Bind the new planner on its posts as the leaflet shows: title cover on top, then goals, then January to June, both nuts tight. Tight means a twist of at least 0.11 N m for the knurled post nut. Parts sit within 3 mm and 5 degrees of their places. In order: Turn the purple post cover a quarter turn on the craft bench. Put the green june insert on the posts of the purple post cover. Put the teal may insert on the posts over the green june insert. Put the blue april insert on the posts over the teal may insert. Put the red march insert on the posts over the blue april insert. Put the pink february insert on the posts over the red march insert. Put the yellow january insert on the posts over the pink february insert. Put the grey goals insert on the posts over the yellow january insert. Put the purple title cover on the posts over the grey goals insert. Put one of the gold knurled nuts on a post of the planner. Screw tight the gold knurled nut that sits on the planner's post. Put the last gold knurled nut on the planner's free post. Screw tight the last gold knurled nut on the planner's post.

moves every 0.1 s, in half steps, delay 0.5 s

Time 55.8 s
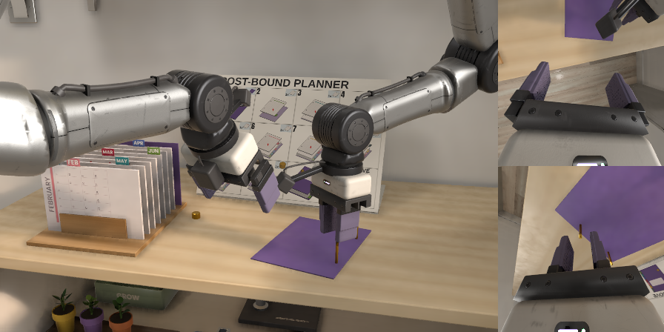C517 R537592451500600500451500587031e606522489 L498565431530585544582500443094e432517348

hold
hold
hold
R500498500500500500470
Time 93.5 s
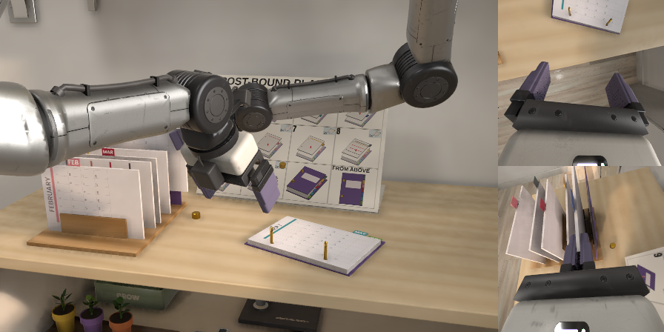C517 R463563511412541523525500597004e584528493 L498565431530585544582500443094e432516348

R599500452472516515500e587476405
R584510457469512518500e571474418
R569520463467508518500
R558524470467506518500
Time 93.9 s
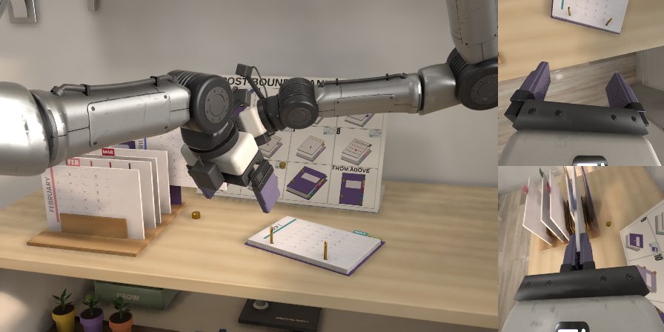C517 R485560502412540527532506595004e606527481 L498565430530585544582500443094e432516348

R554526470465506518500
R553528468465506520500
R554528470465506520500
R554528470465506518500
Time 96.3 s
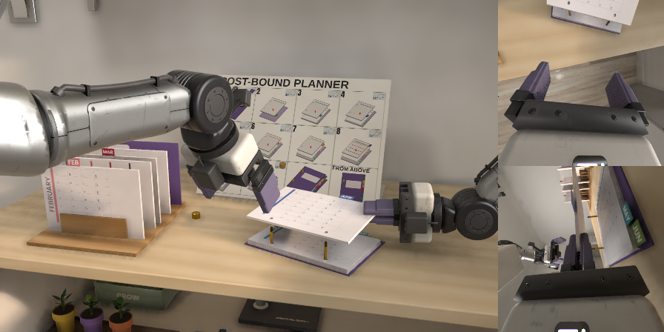C517 R551586466402505521508599510004e636513447 L498565430530585544582500443094e432517348

hold
hold
hold
R500504498
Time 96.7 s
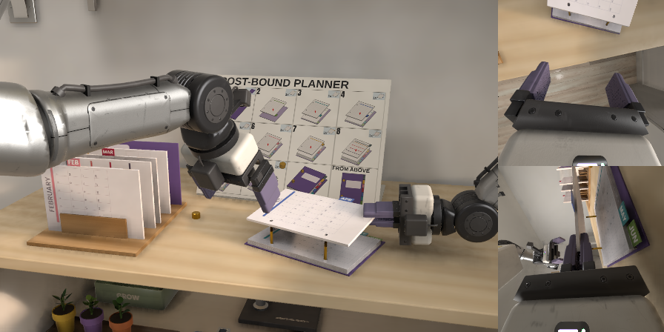C517 R551587466402506521508599510004e636514447 L498565430530585544582500443094e432517348

R497508496
R497508496
R498508498
R502506500
R502504502
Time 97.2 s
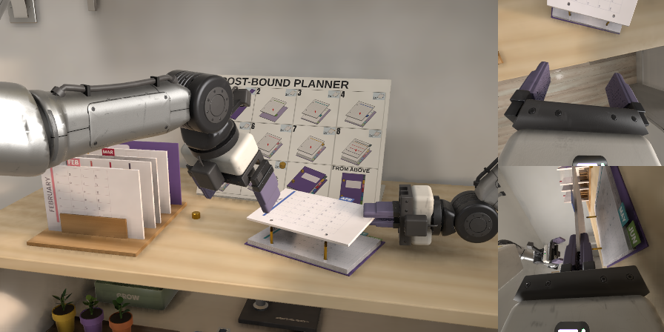C517 R551587467402505521507599510004e635514447 L498565430530585544582500443094e432517348

R503502504
hold
R502504500
R502506498
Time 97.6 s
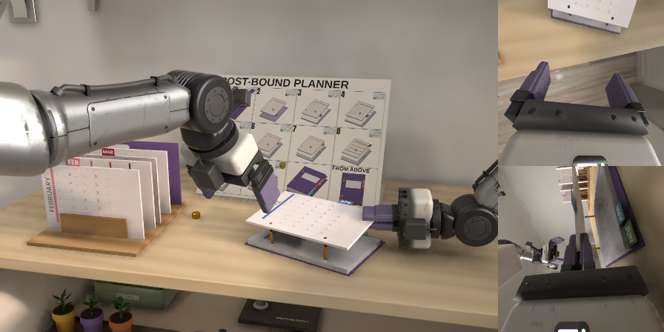C517 R551589466402505521507599510004e634515446 L498565430530585544582500443094e432517348

R500504498502502498500
R498502498503502493500
R498504498506502491500
R498506500506500489500
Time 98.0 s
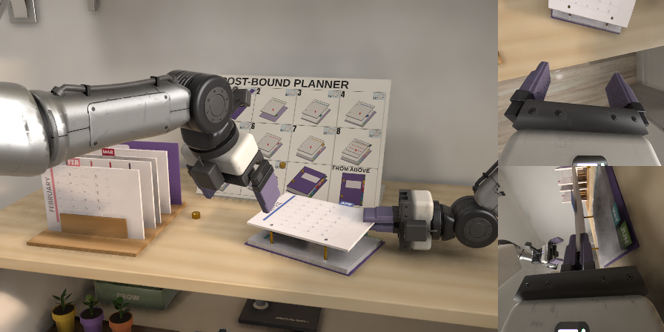C517 R551590467402505521507599510004e634515447 L498565430530585544582500443094e432517348

R498506500505500491500
hold
R500500500
hold
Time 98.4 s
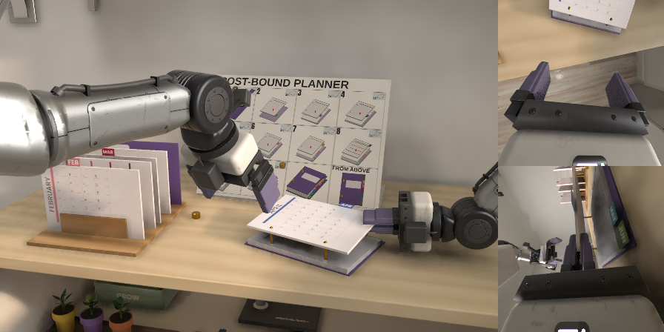C517 R551590466403507522509599511004e634515446 L498565430530585544582500443094e432517348

R500500500500502500515
R500500500500502500509
hold
hold
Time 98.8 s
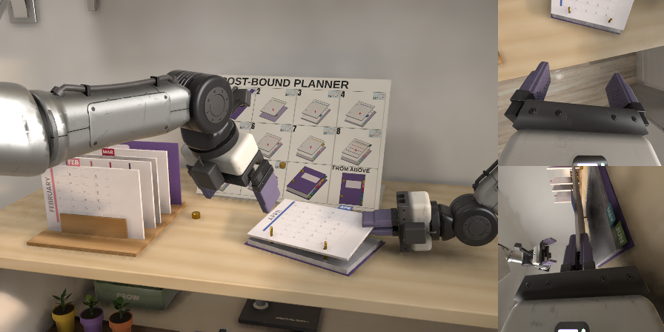C517 R551591466403512522515598514004e635515446 L498565430530585544582500443094e432517348

hold
hold
R500500500500500500517
R500500500495500497500
R498502500490502492500
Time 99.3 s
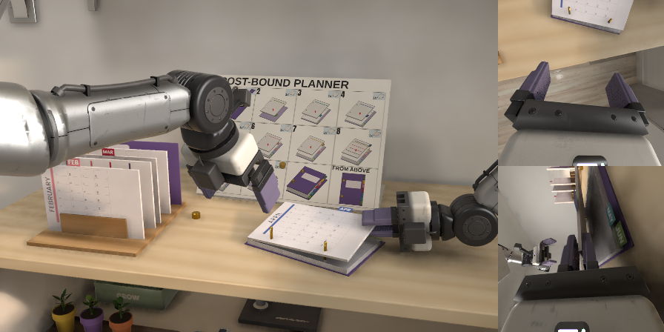C517 R551591466403512522515598514015e635515445 L498565430530585544582500443094e432517348

R498506500483504487500
R498508500478504481500
R500508500476504480500
R502506500476504480500
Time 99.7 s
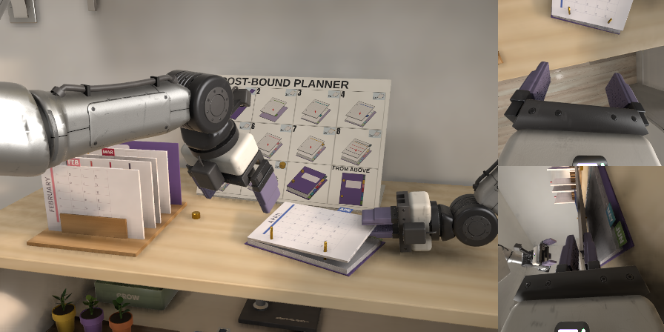C517 R551592466403512522515598514013e635515445 L498565430530585544582500443094e432517348

R504508497476504480500
R509506492478504481500
R525504483486502488500
R540496473495500495500
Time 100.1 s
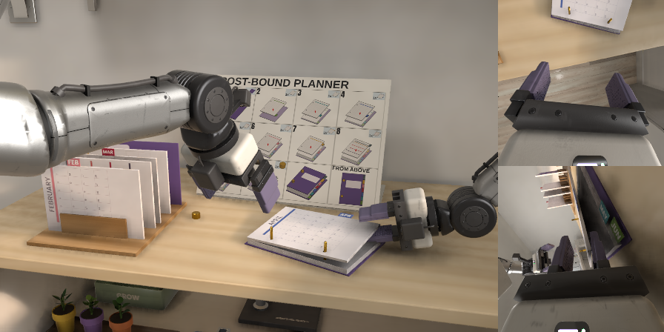C517 R550593466406525522526597501030e636513446 L498565430530585544582500443094e432517348

R540472473509496496500
R523444480520490497500
R493430495528484495500
R463432511533482494483
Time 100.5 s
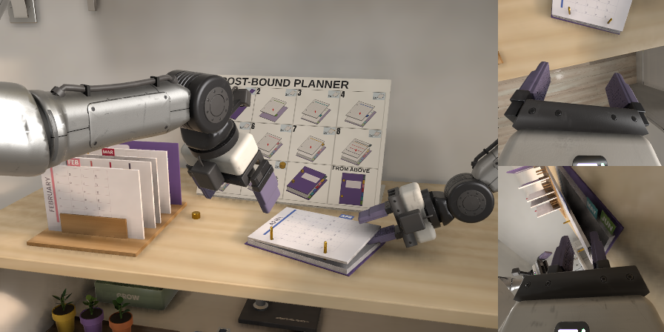C517 R552594465411540520538591485030e639509448 L498565431530585544582500443094e432517348

R434444520535482494500
R415458525535484494500
R406466531537484493500
R402470532537484493500
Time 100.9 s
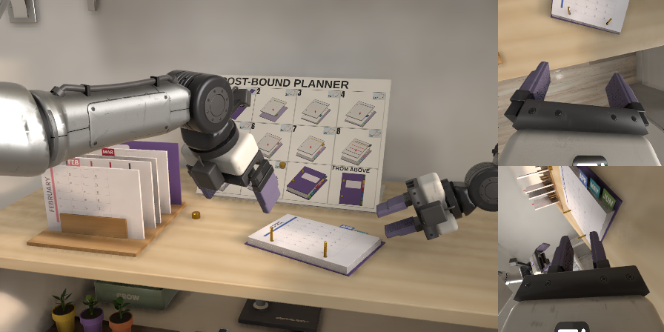C517 R558587460411542519541591493030e645502446 L498565430530585544582500443094e432517348

R404470529537484493500
R404470529535484494500
R404470529535484492500
R402470532535484492500
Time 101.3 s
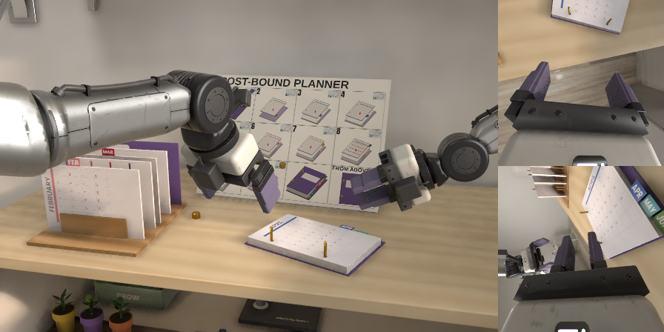C517 R544576465411541518545587521021e645501444 L498565430530585544582500443094e432517348

R402472532537484493500
R402472532537484493500
R404470529535484492500e429546559
R404470529535484492500
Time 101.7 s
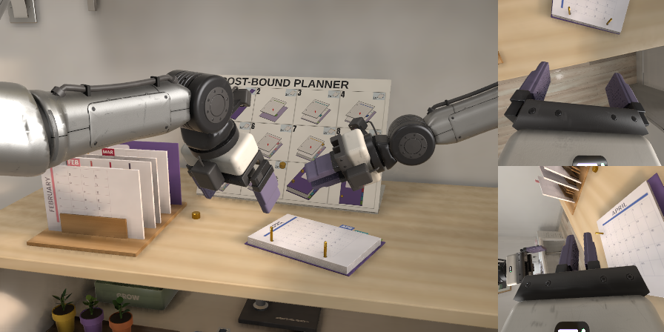C517 R524570471411541519545575548013e637512445 L498565430530585544582500443094e432517348

R404472531535484494500
R404474529535484494500
R406482529535484492500
R410494528535484492500
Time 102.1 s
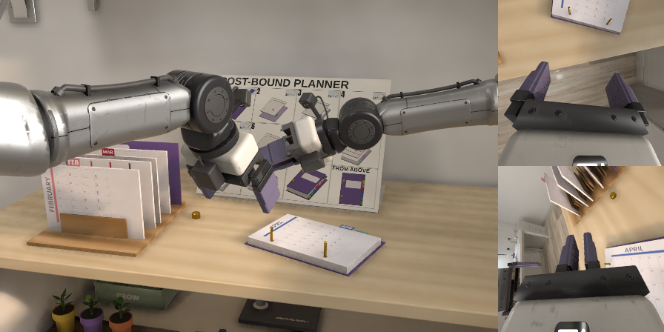C517 R504564478411541520542557570013e625523453 L498565430530585544582500443094e432517348

R413512526535486492500
R419524522532488494500
R430534520528490495500
R444534518523490494500
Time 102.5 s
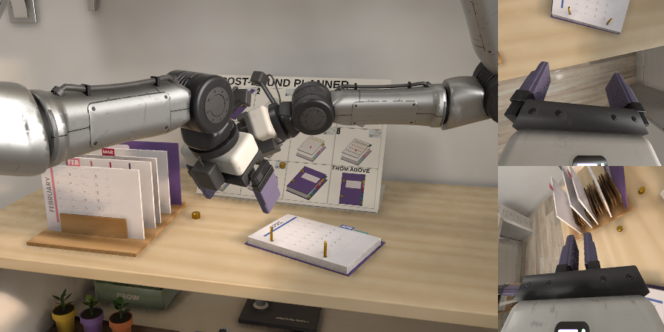C517 R484559484411541520535535587013e609531466 L498565430530585544582500443094e432516348

R462528513517494495500
R475518506512496498500
R488510502
hold
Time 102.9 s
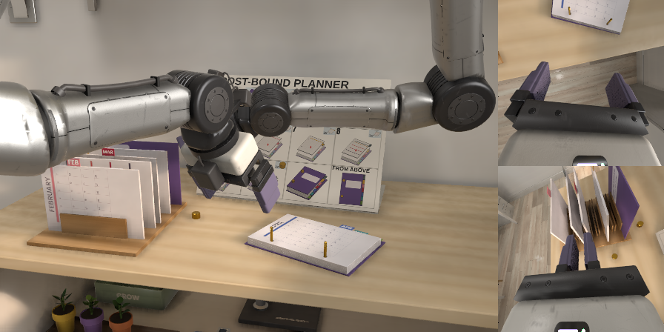C517 R467562489411541521528512595013e591535475 L498565430530585544582500443094e432516348

hold
hold
hold
hold
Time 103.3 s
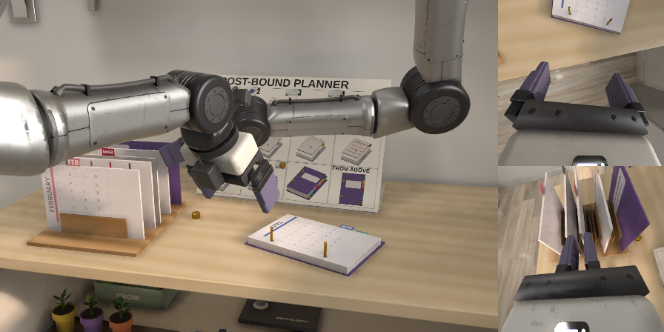C517 R459567491411540522524500597013e582537477 L498565430530585544582500443094e432517348

hold
R491512504
R479524508
R463532511
R457532512
R461524509
R474514505
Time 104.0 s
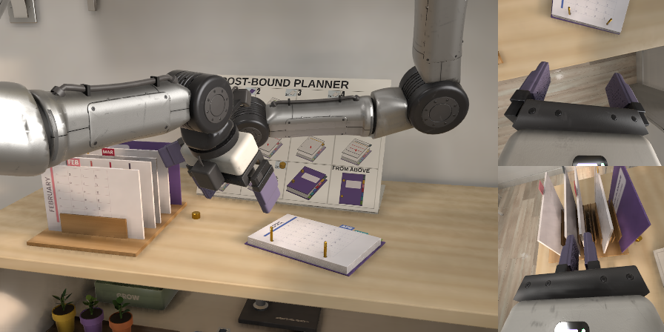C517 R459567492411540522524500597013e581537477 L498565430530585544582500443094e432517348

R488506502
hold
hold
R500500500500500498487
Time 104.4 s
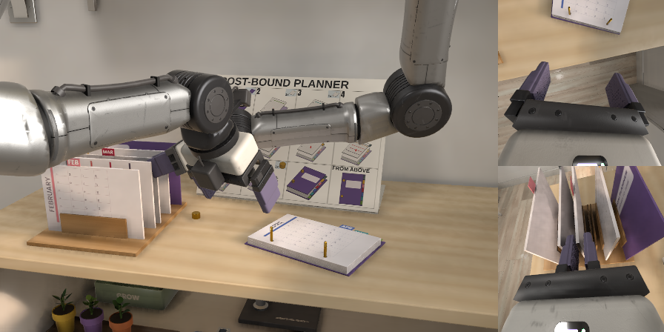C517 R452573494411540522524500597013e574538477 L498565430530585544582500443094e432517348

hold
R500500500500500500500
hold
hold
hold
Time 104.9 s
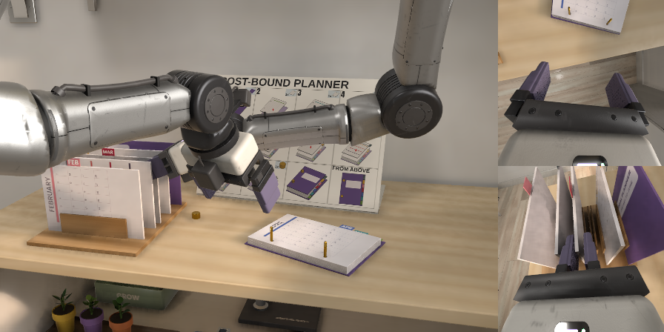C517 R449574495411540522524500597013e570538477 L498565430530585544582500443094e432516348

hold
hold
R506484499e510496510
R516466497e521492517
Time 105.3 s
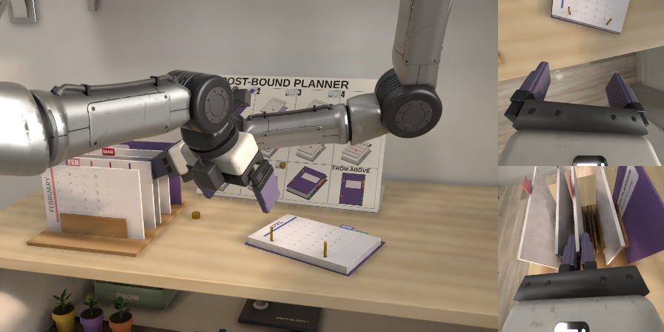C517 R449575494411541522524500597005e570538477 L498565430530585544582500443094e432517348

R532446494e538490520
R547440490e555488515
R572450483
R595468477500502502500
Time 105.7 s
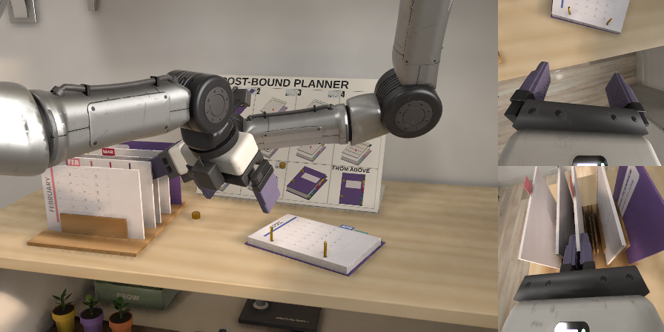C517 R449574494411541522524500597004e570538477 L498565430530585544582500443094e432517348

R611484472496502503500
R614488470491502506500
R613488472485504509500
R612490470479506510500
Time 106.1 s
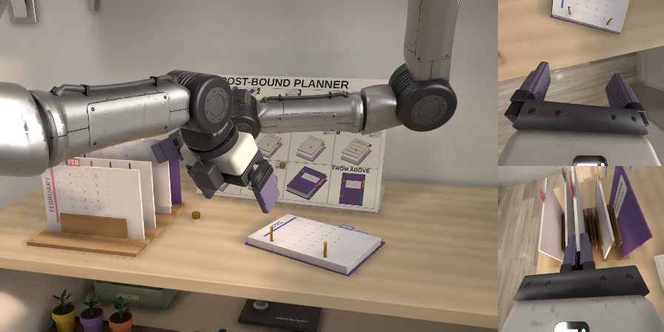C517 R457564492412541522524500597004e577536481 L498565430530585544582500443094e432517348

R610496468474508513500
R605500471470508515500
R589510476468508516500
R572518481466508516500
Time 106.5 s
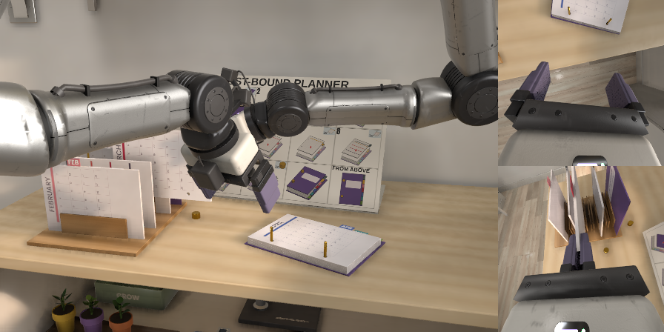C517 R479560487411540521525505597004e599533475 L498565430530585544582500443094e432517348

R560526483464510516500
R556528484464510516500
R556526482464508516500
R554526484464508516500
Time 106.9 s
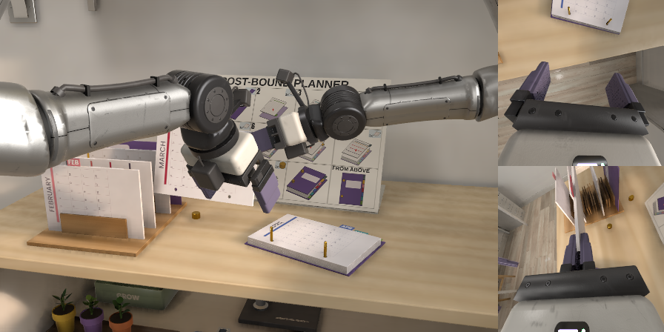C517 R501559480409536519529525592004e620525463 L498565430530585544582500443094e432517348

R554526486464508516500
R554528484465508518500
R556526484465508518500e517482483
R556526486462508517500
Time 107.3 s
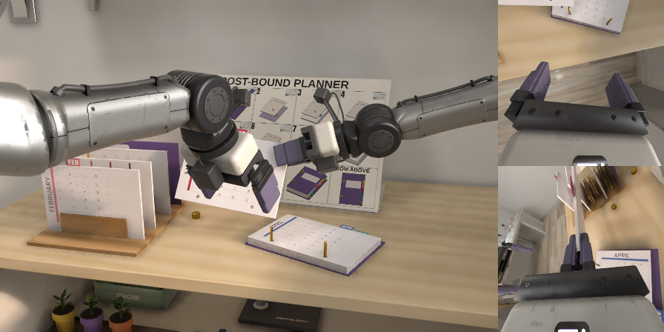C517 R514564477406530517530550581004e630518454 L498565430530585544582500443094e432517348

R556526484462508517500
R554528486464510516500
R554528484464508516500
R554526484464508516500
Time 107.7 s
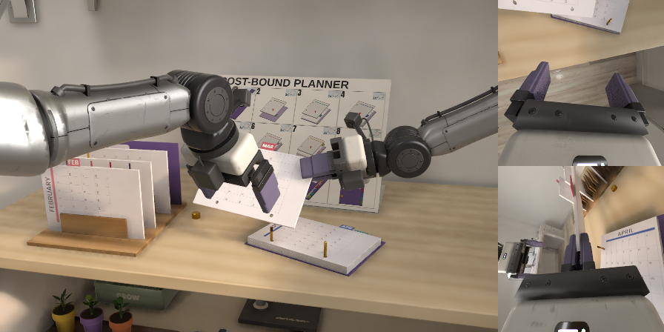C517 R525570473404521516526573564004e635514451 L498565430530585544582500443094e432517348

R555526488466508516500
R552526487466508516500
R545530488472506513500
R533534492479504510500
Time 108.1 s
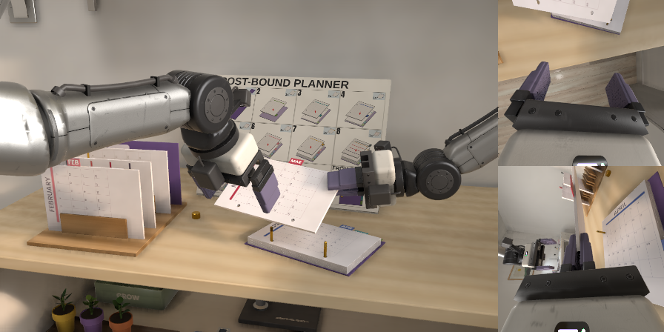C517 R537575470402514517520589541004e638511449 L498565430530585544582500443094e432516348

R516530497489502506500
R504520497
R500512498
R500508500
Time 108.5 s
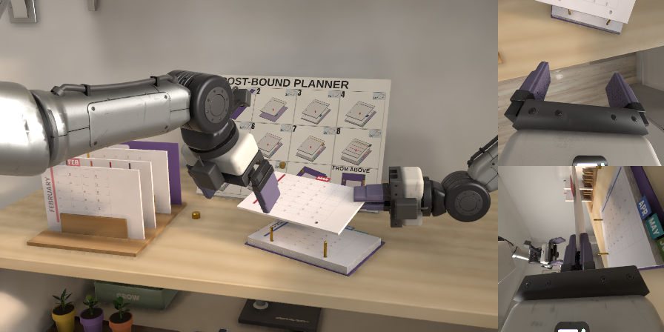C517 R548581467402507520511598517004e639510449 L498565430530585544582500443094e432516348

hold
R500502500
hold
hold
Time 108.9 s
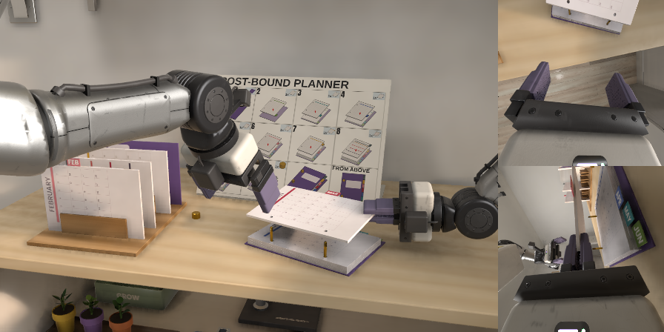C517 R551586466402505521507599510004e636512448 L498565430530585544582500443094e432516348

R500500500
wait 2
R500506498500502502500
R499510496
R499512496
R500508498
R500506502
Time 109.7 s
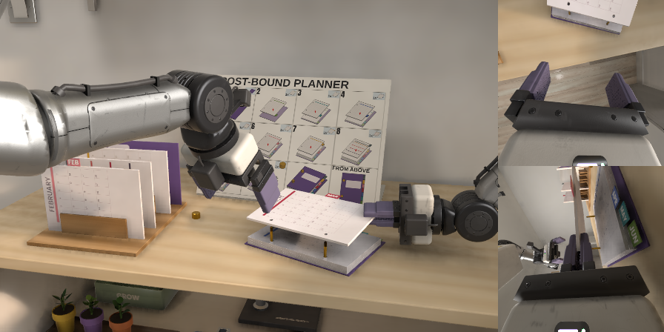C517 R551587466402505521508599510004e636513448 L498565430530585544582500443094e432516348

R500502502
R501502504
R503502504
R502504502
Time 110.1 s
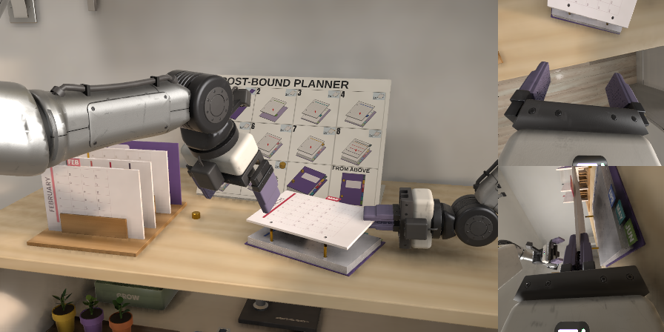C517 R551589466402505522507599510004e634515447 L498565430530585544582500443094e432516348

R502506500
R502506498501502496500
R500504498505502493500
R498504500506502491500
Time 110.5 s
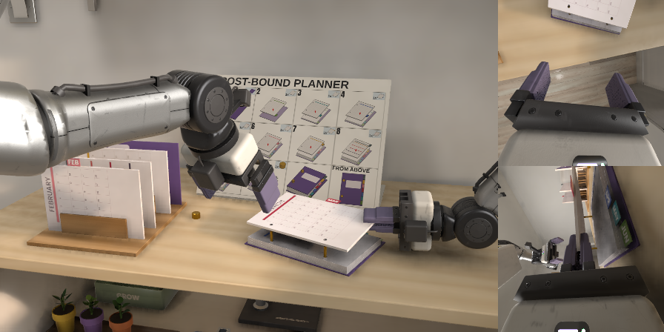C517 R551590466402505522507599510004e634515447 L498565430530585544582500443094e432516348

R498504500506502491500
R498506500505502491500
hold
R500500502
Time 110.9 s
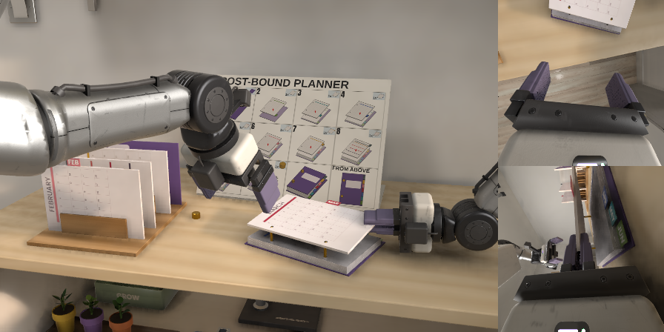C517 R551591466402505521508599510004e633516447 L498565430530585544582500443094e432516348

hold
hold
hold
R500500502500500500514
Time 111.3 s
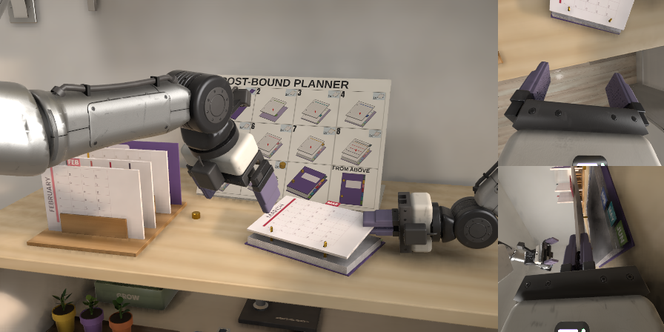C517 R551591466403510522513598514004e634515447 L498565430530585544582500443094e432516348

R500500500500500500509
R500500500
hold
hold
hold
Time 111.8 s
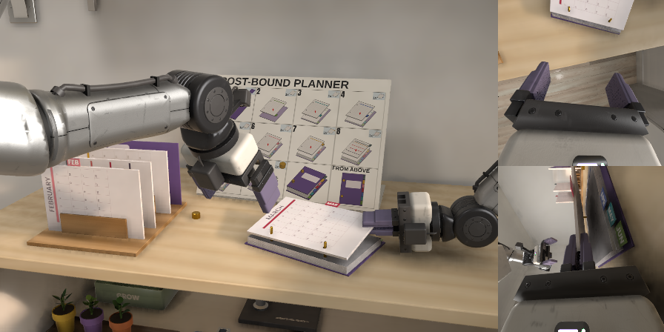C517 R551591466403510522514598514004e634515447 L498565430530585544582500443094e432516348

R500502500498500498505
R500504500493502495500
R500506500486502492500
R502510498479504487500
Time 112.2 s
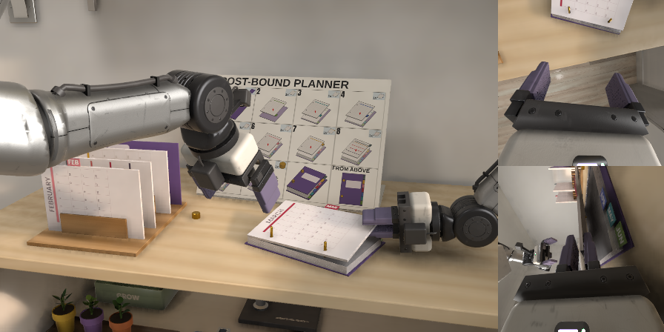C517 R551591466403510522514598514013e634515447 L498565430530585544582500443094e432516348

R506512497477504486500
R513510492478504488500
R524506484484502491500
R536502473
R538484471504498497500
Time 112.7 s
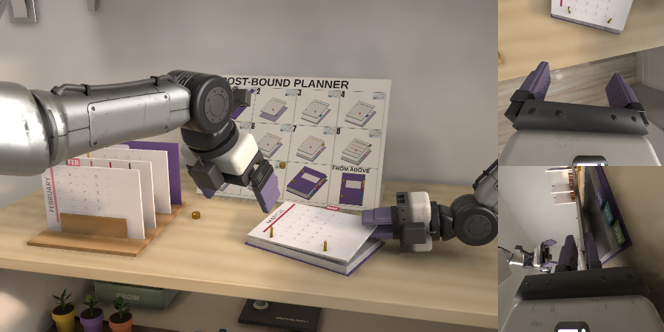C517 R551592466404514522517598509018e635514447 L498565430530585544582500443094e432516348

R526454477515492495500
R500430490525488494500
R471426499533486490500
R440438505535486490495
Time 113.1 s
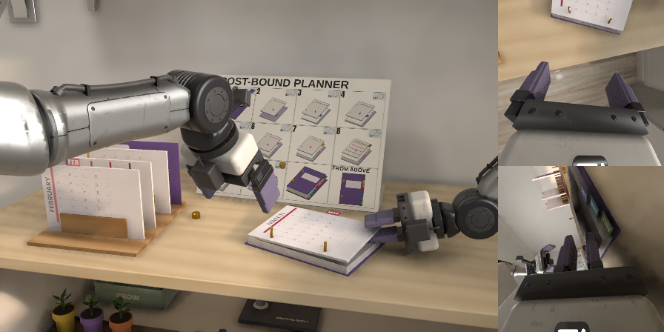C517 R553594464406525522525597494018e637511448 L498565431530585544582500443094e432516348

R416454509535486490500
R402464511535486492500
R399468512535486492500
R399470512535488490500
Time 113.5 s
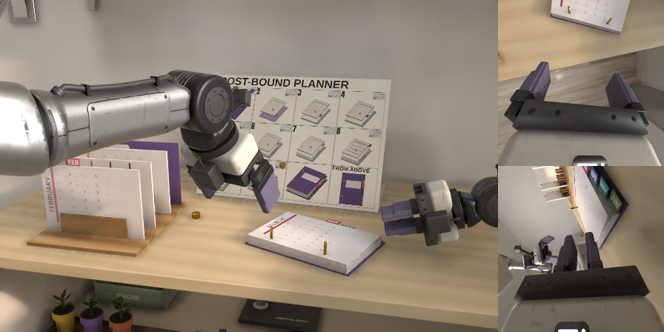C517 R558586460406527520529596504018e643503446 L498565430530585544582500443094e432516348

R399470512535488490500
R396472510535488490500
R397470512535488490500
R399470512535488490500
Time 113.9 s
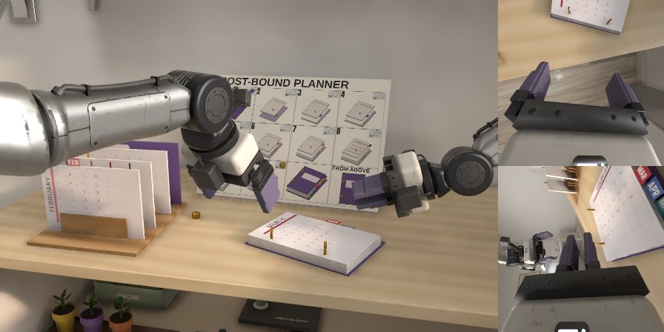C517 R543576461406530518534589530013e643504445 L498565431530585544582500443094e432516348

R400470511537486489500
R398470510537486489500
R397470512535486490500
R399470512535488490500
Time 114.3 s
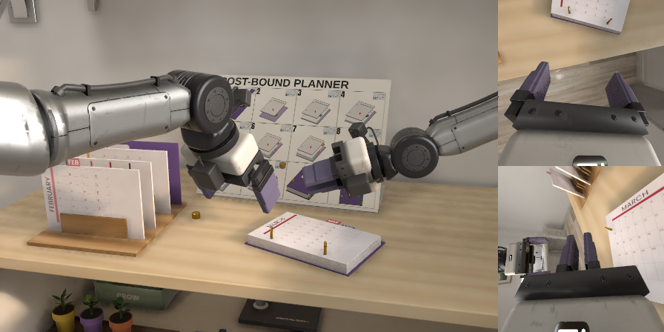C517 R522570464407532517536576554013e635514442 L498565430530585544582500443094e432516348

R400472511535488490500
R400480511534488488500e408542545
R402490511532488488500
R409506514533488490500
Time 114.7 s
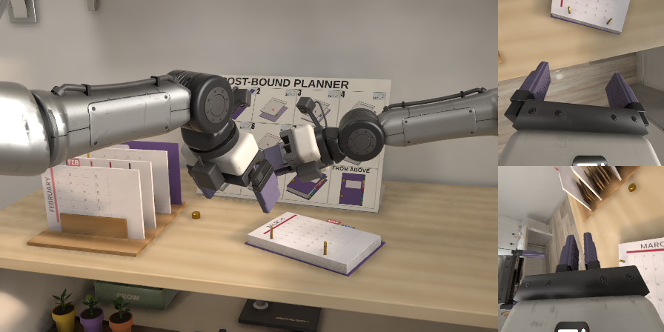C517 R501564466408535517535556575013e621526445 L498565430530585544582500443094e432516348

R415520511531490490500
R424530509529492491500
R434534508525494492500
R452532506519494495500
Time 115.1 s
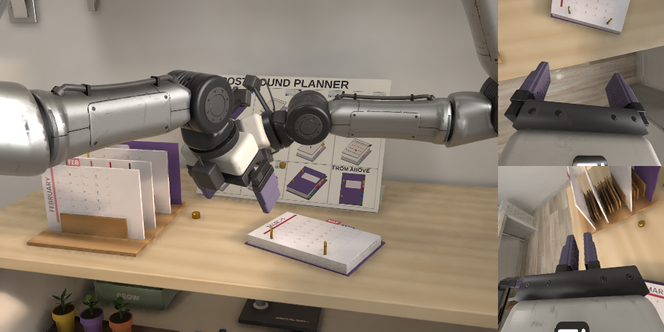C517 R480559469409538518532534589013e603536452 L498565430530585544582500443094e432516348

R470524505511496496500
R486514502506498497500
R494504501
hold
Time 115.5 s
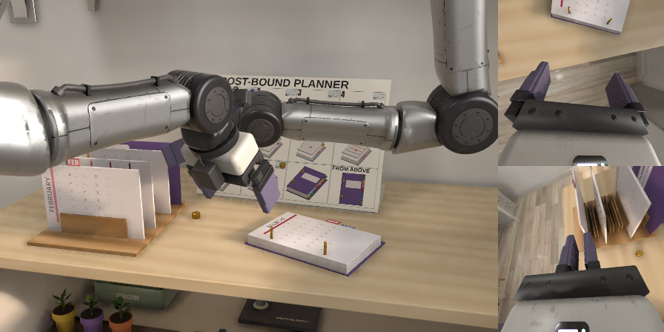C517 R462562472411540520527511596013e585542458 L498565430530585544582500443094e432517348

hold
hold
hold
hold
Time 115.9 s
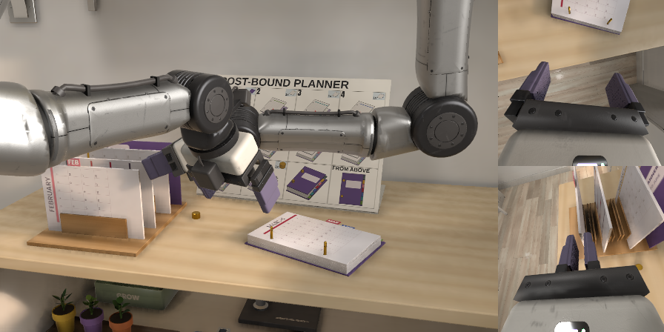C517 R455567473411541522524500597013e577543459 L498565431530585544582500443094e432517348

hold
R491514504
R477526506
R461532511
R455530512500500502500
R461524511
R474516505
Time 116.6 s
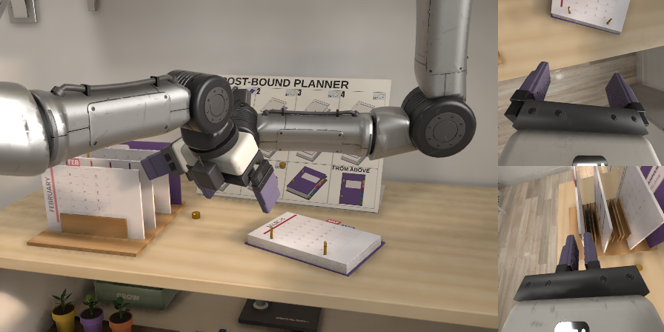C517 R455567473412541522524500597013e577543459 L498565430530585544582500443094e432517348

R488506502
hold
hold
R500500500500500500487
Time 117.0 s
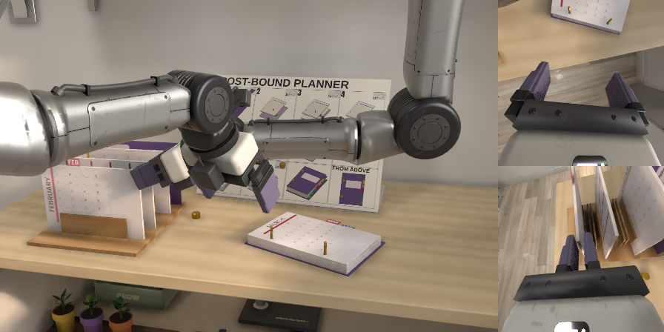C517 R448573475411541522524500597013e570543459 L498565430530585544582500443094e432517348

hold
hold
hold
hold
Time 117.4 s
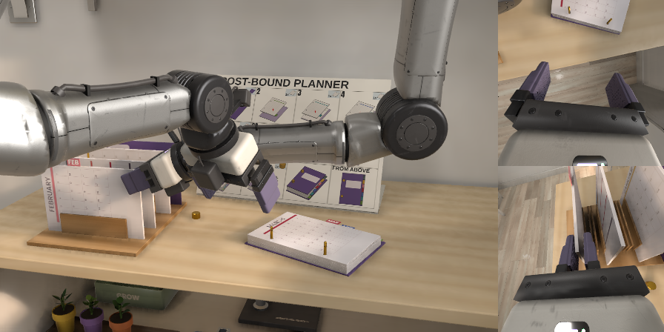C517 R445574476411540522524500597013e566544459 L498565430530585544582500443094e432517348

hold
hold
hold
R506486499
